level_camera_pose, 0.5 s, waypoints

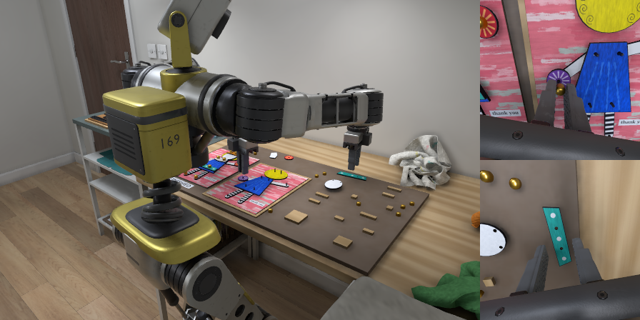R 362 498 1085, 0 100 0, 57 0 82, 33. L -6 497 1067, 0 100 0, 56 0 -83, 12. Base. Camera 555, -1 40 92, 100 3 0
R590624521500600500557500582033 L499624517500600500556500417012 B500500500

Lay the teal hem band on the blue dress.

L498628517500600500556500417000
